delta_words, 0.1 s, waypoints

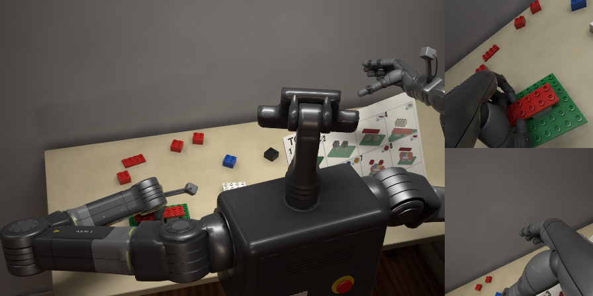R 370 914 1266, -87 43 24, 27 1 96, 96, tips 15 -12 123, 21 106 124, 4 106 125, -13 107 122, -28 104 102. L -129 1273 1132, 9 100 3, 21 1 -98, 16, tips 17 -26 106, 17 -68 108, 6 -45 62, -10 -43 55, -22 -42 50. Base. Camera 1297, 2 67 74, 100 -3 0

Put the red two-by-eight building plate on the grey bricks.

R right 0 tipaway 0 L down 2 tipaway 0 close 15t500497500i500504499m500500500r500501500l501501501 B500500500
